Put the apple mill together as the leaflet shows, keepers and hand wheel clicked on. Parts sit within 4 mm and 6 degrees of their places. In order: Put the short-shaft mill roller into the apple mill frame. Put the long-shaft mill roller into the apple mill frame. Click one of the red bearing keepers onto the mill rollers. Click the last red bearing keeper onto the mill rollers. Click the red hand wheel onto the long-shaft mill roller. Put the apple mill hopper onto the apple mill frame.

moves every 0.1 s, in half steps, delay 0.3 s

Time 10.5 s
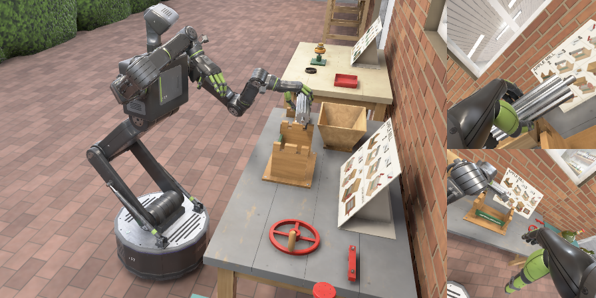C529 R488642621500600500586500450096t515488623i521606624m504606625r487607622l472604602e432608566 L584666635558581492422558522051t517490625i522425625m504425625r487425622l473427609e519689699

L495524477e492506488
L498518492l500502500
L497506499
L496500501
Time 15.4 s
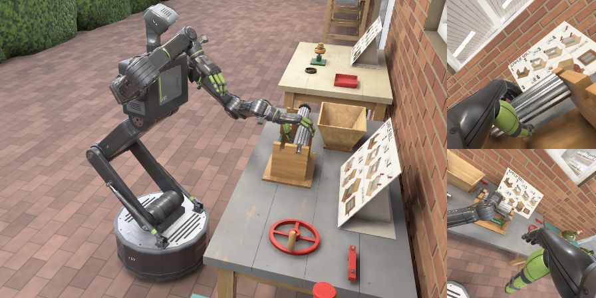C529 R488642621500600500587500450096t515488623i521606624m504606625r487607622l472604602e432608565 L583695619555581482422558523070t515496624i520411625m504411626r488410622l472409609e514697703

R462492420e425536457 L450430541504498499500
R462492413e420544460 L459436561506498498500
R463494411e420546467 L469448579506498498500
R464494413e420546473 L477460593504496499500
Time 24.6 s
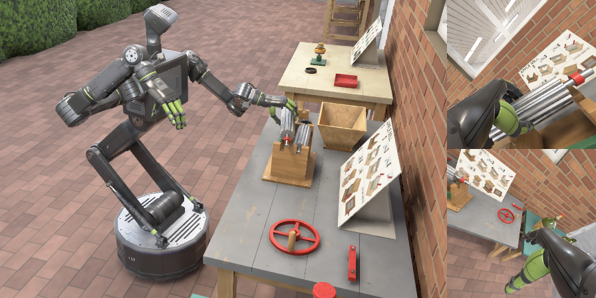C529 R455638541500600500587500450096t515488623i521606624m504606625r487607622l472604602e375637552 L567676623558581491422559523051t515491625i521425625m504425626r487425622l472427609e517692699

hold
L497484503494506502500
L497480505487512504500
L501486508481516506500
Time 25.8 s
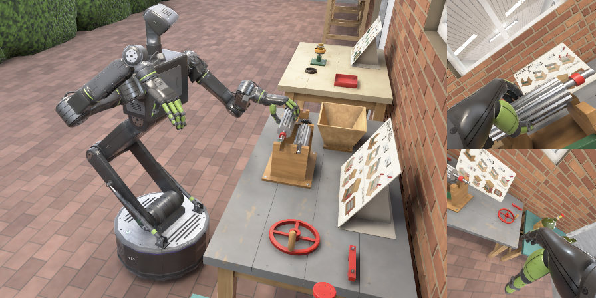C529 R455638541500600500587500450096t515488623i521606624m504606625r487607622l472604602e375637552 L567676623553581473423559524051t514491625i521425625m504425626r487425622l472426610e516696705

L497524503498500501500e494512514
L497534503
L499530504
L497530505
L497528505
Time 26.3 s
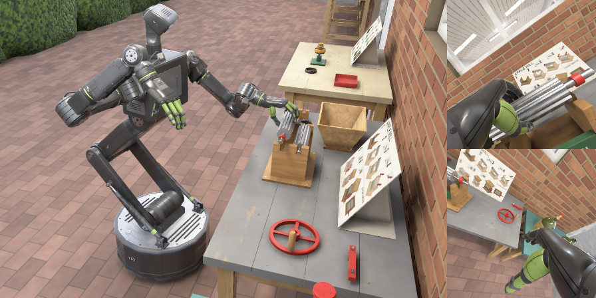C529 R455638541500600500587500450096t515488623i521606624m504606625r487607622l472604602e375637552 L566680623552581472423559524051t514491625i521425625m504425626r487425622l472426609e515698707

L497526503
L497524503
L497518503
L497508503
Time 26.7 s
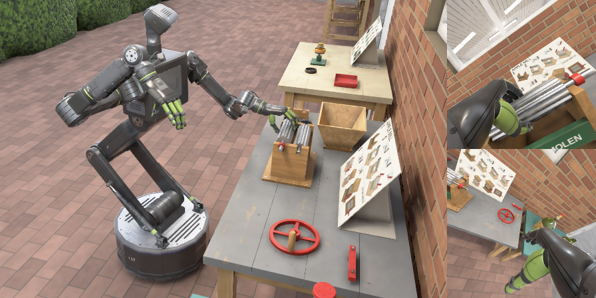C529 R455638541500600500587500450096t515488623i521606624m504606625r487607622l472604602e375637552 L567689623552580472423559524051t514491625i521425625m504425626r487425622l472426610e511702710

L497502503
hold
hold
L501510502t500471495i500513497m500506498r500503500l500501500
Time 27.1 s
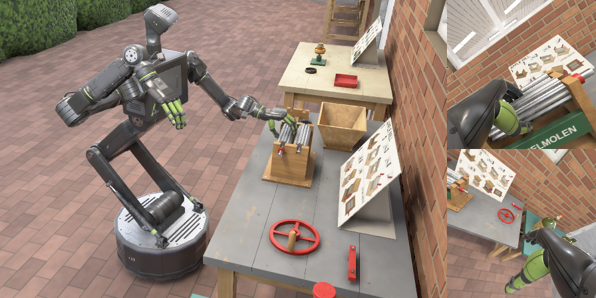C529 R455637541500600500587500450096t515488623i521606624m504606625r487607622l472604602e375637552 L567693623553580472423559523051t514490625i521425625m504425626r487424622l472426609e510704711

L501512502t500501500i500501500m500501500r500501500l500501500
Lt500502500i500498500m500498500r500498500l500498500
Lt500504499i500497500m500497500r500496500l500496500
Lt500508499i500491500m500490500r500491500l499489500
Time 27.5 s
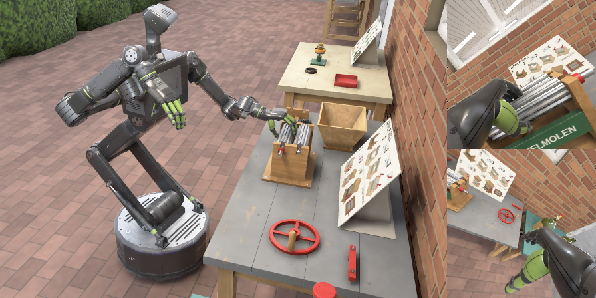C529 R455637541500600500587500450096t515488623i521606624m504606625r487607622l472604602e375637552 L566693623553580472423560523052t514490624i521423625m504423626r487423622l472425609e510704711

Lt501508499i500484499m500484499r500484499l499486499
Lt501504500i500487499m500483499r500491500l501490499
Lt501500501i500491500m501486499r500494500l502497500
L503504503t500498501i500500501m501490500l501500500
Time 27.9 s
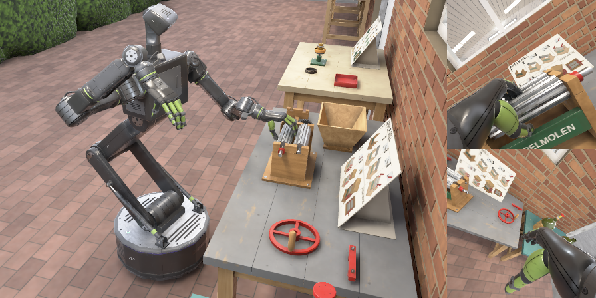C529 R455638541500600500587500450096t515488623i521606624m504606625r487607622l472604602e375637552 L566694623553580472423559524066t514497624i521415625m504416625r487415622l471414609e510704711

L492486509t500497500i500504500r501500500l500499500
L480462515t500498500i500505500r500501500e511490503
L472432517m500504500
L470412518m499508500r500501500
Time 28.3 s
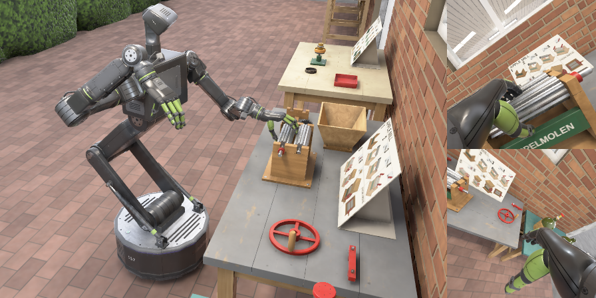C529 R455637541500600500587500450096t515488623i521606624m504606625r487607622l472604602e375637552 L565693624553580472423559523075t515496624i521408626m504404625r487409622l473411609e510704711

L479398513m499508500r500501500
L491392505e533448460
L501392502e537438457
L506392498e534432456
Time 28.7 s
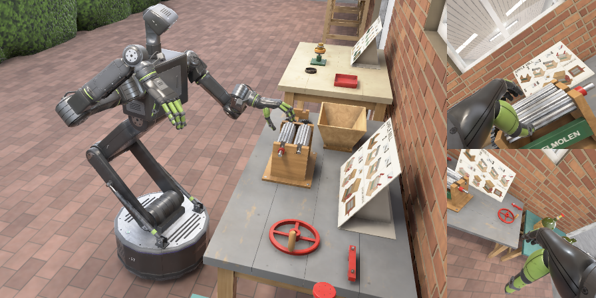C529 R455637541500600500587500450096t515488623i521606624m504606625r487607622l472604602e375637552 L560675627552580472423559523070t515495624i521411625m504409625r487410622l473408608e514698707

L508392498500502500500e538416469
L506392498e539406477
L504400501e528416476
L504408501e522422483
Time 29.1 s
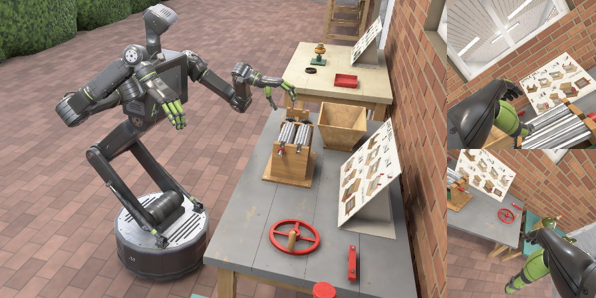C529 R455637541500600500587500450096t515488623i521606624m504606625r487607622l472604602e375637552 L561652626552581472423559524069t515495624i521411625m504411625r487411622l473408608e523682699

L503424501e519428494
L503440503
L501458504
L501472502
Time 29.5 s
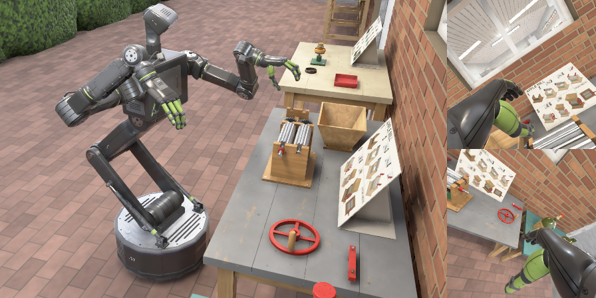C529 R455637541500600500587500450096t515488623i521606624m504606625r487607622l472604602e375637552 L562632625552581472423559524069t515495624i521411625m504411625r487411622l473408608e528665695

L501484502
hold
L499498504
hold
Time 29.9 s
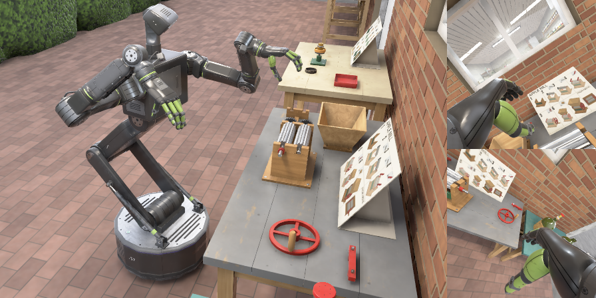C529 R455637541500600500587500450096t515488623i521606624m504606625r487607622l472604602e375637552 L563626625552581472423559524069t515495624i521411625m504411625r487411622l473408608e529659694

L499498504
hold
hold
hold
L501500504
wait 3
Lt500501500i500498500m500503500
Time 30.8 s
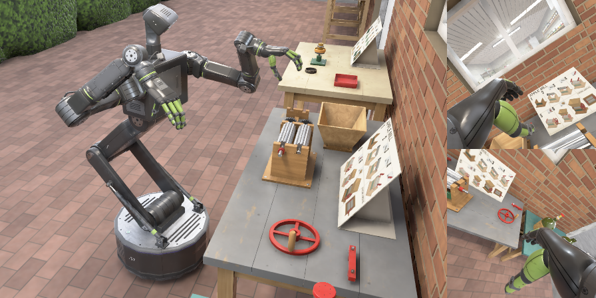C529 R455637541500600500587500450096t515488623i521606624m504606625r487607622l472604602e375637552 L563626625552580472423559524069t515495624i521411625m504411625r487411622l473408608e529660694

Lt500505501i498494501m500519494r500511498l500504501
Lt500511500i496488500m501537478r500530487l503524502
Lt500514499i495486499m502539460r502545465l507548486
Lt500512498i496490498m502525458r503537454l506547462
Lr502518460l502527454
Lm501502489l501505466
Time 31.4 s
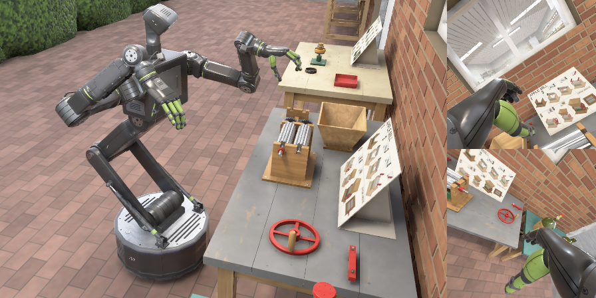C529 R455637541500600500587500450096t515488623i521606624m504606625r487607622l472604602e375637552 L563626625552580472423559524068t515503625i518401626m504440611r487433614l474424611e529660694

Lm501501496l501499488
Lr500500498l500499496
Lm500500499r500500498l500499497
hold
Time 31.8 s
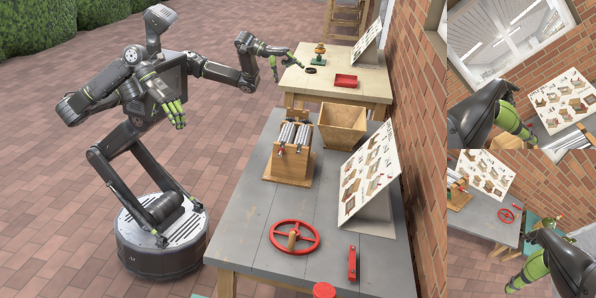C529 R455637541500600500587500450096t515488623i521606624m504606625r487607622l472604602e375637552 L563626625552580472423559524072t515512623i515394624m506456576r490460568l479462563e529660694

hold
hold
B503499499
B508495497
B516490494
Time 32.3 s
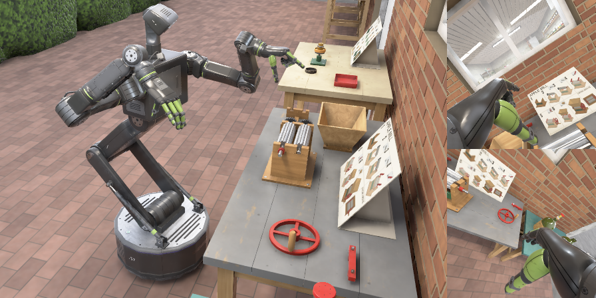C529 R455637541500600500587500450096t515488623i521606624m504606625r487607622l472604602e375637552 L563626625552580472423559524072t515512623i515394624m506456574r490460566l478461559e529660694

L501500496 B524485491
B531481488
B537477485
B543474483
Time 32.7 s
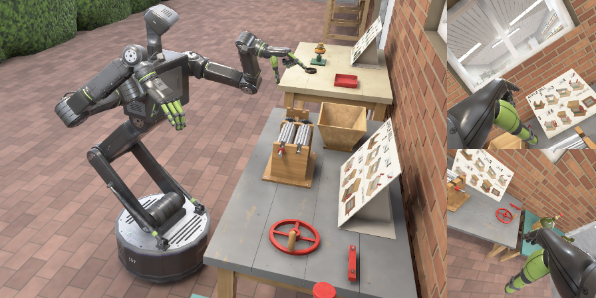C529 R456637535500600500586499448096t515488623i521606624m504606625r487607622l472604602e377637546 L565626617552580470423559525072t515512623i515394624m506456574r490460566l478461559e532660685

B548471481
B552468480
B554466479
B556464477
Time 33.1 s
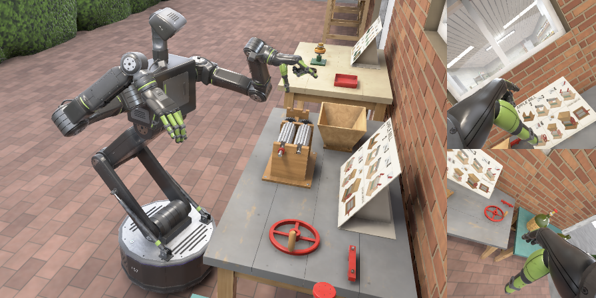C529 R459637513500600500583500444096t515488623i521606624m504606625r487607622l472604602e380637529 L572626589550580468425559529072t515512623i515394624m506456574r490460566l478461559e543660660

B558463477
B558464477
B557465478
B555466478
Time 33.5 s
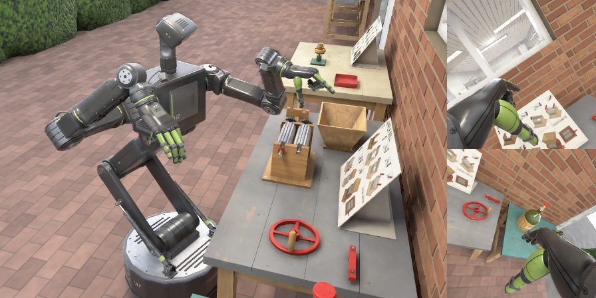C529 R461637488500600500579500439096t515488623i521606624m504606625r487607622l472604602e382637512 L578626557548580465426559534072t515512623i515394624m506456574r490460566l478461559e551660634

B552467479
B548470481
B544473483
B538476485
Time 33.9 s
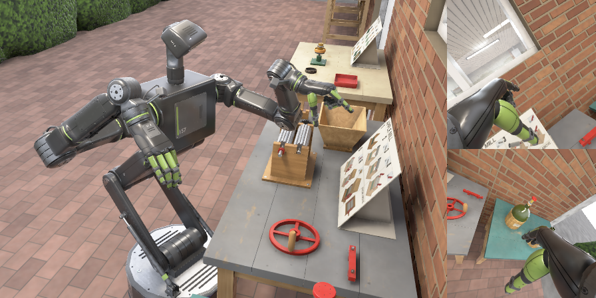C529 R461638456500600500574500433096t515488623i521606624m504606625r487607622l472604602e384637483 L583626516545580462429559539072t515512623i515394624m506456574r490460566l478461559e564660591

B532480487
B525485490
B517490493
B509494497
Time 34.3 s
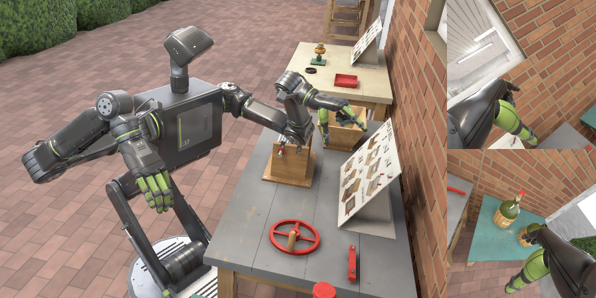C529 R459638436500600500571500430096t515488623i521606624m504606625r487607622l472604602e384637466 L585626490544581460431559543072t515512623i515394624m506456574r490460566l478461559e569660566

hold
hold
hold
hold
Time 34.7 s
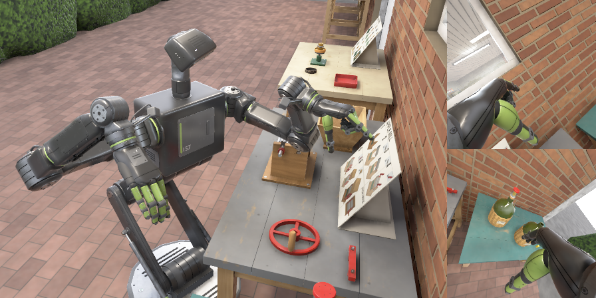C529 R459637430500600500570500429096t515488623i521606624m504606625r487607622l472604602e384637462 L585626483543580459432559544072t515512623i515394624m506456574r490460566l478461559e570660559

hold
hold
hold
hold
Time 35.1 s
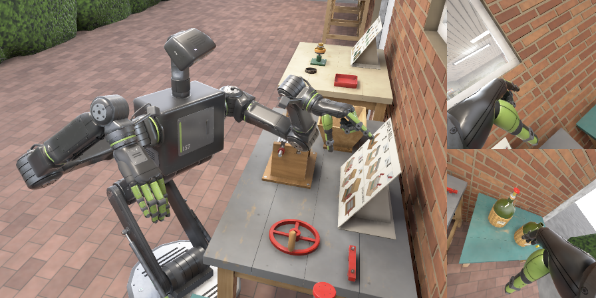C529 R459637431500600500570500429096t515488623i521606624m504606625r487607622l472604602e384637462 L585626484543580459432559544072t515512623i515394624m506456574r490460566l478461559e570660559

hold
hold
L503502501t500499501i500502501
L508524498501496502500t500488502i500518502
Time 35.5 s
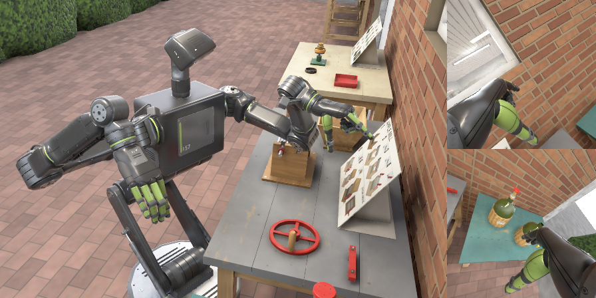C529 R459637431500600500570500429096t515488623i521606624m504606625r487607622l472604602e384637462 L585626484543580459432559544072t515512623i515394624m506456574r490460566l478461559e570660559

L517548493504492505500t500487502i500517502
L525570488507488510500t500486501i500513500
L529582485509486514500i500509499e501522510
L531588486509486516500i500504500e504516511
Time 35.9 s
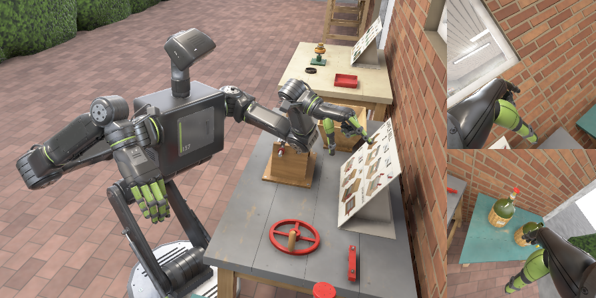C529 R459637431500600500570500429096t515488623i521606624m504606625r487607622l472604602e384637462 L586630483543581460430558543062t515507624i515405626m506456574r490460566l478461559e570661559

L534592487512486519500t500497498i500505500e497520505
L531594486513486521500t500491499i500503500e490522495
L529592486513488521500t501490500i501513499m500500499r500499499
L528592489513488521500t500497500i500502500m499500500r500499500
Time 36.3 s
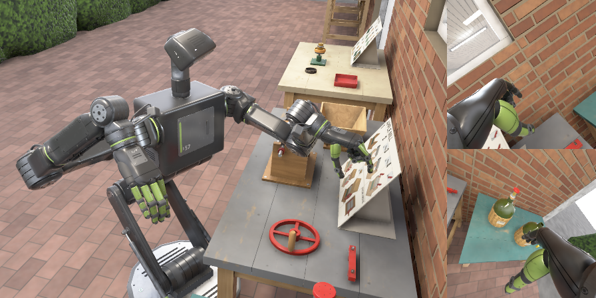C529 R459638431500600500570500429096t515488623i521606624m504606625r487607622l472604602e384637462 L593652479536589473419544538044t515495624i515416625m506456574r490460566l478461559e569668561

L529594493514488523500t501488499i501511499m500500499
L526596496513490521500t499500500i499495500m500500501r500500501
L523596499510490520500
L516596503510492520500
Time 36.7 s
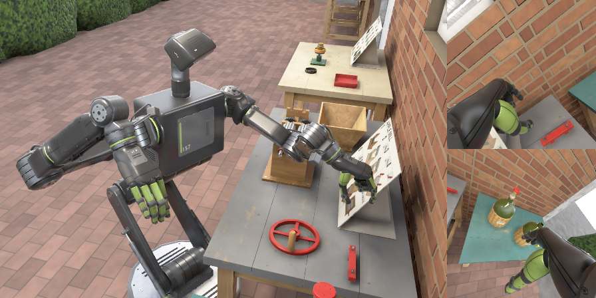C529 R459637431500600500570500429096t515488623i521606624m504606625r487607622l472604602e384637462 L599674476522597485409525534031t515486624i516424625m506456574r490459566l478461559e566672559

L509594508510492518500t500502500
L502584514509494514500e491522505
L497572518507496510500e495522510
L493558519504496507500e495524512
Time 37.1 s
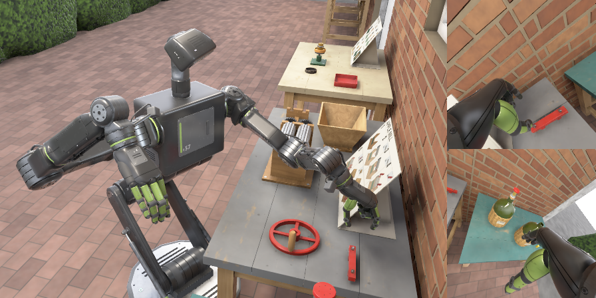C529 R459637431500600500570500429096t515488623i521606624m504606625r487607622l472604602e384637462 L602696477507600495405509529034t515487624i515420625m506456575r490460566l478461559e563678558

L491544518504496505500
L494524513501498504500
L497514509501500502500
L497506505
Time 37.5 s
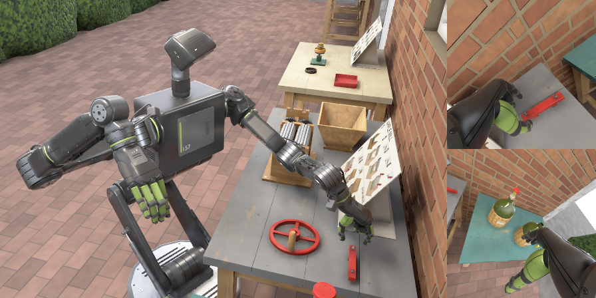C529 R459637431500600500570500429096t515488623i521606624m504606625r487607622l472604602e384637462 L601709480501600500404501526034t515487624i515420625m506456575r490460566l478461559e561683560

hold
L499498503
hold
hold
